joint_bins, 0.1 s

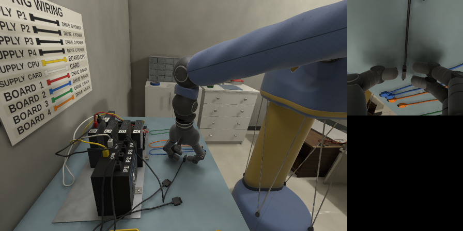R joints 96 24 108 107 66 12 -103, 288 -796 818, -21 11 -97, -45 -89 -1, 25, tips 0 -25 158, 15 23 160, -15 22 160. Torso joints 685. Base. Camera 787 -901 1231, -91 9 -41, 7 100 7

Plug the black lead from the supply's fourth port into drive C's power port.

127 127 129 127 127 128 130 36 128 129 129 128 128 128 128 129 129 128 128 128 128
